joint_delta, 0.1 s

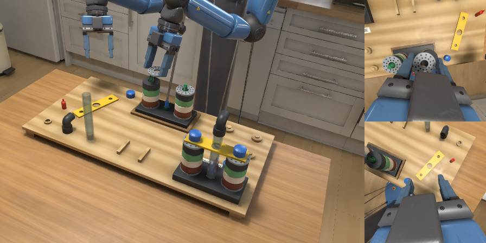R joints 22 -10 126 25 -98 -49, 428 -254 192, 41 29 -87, 57 -82 0, 65. L joints -41 5 115 -8 -101 19, 424 -47 200, 32 -11 -94, -33 -95 0, 59. Torso joints 730. Base. Camera 1306 383 741, -75 -27 -60, -40 91 8

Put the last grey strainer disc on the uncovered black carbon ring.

R498498502499501502501 L484515477500511510492 B500500500
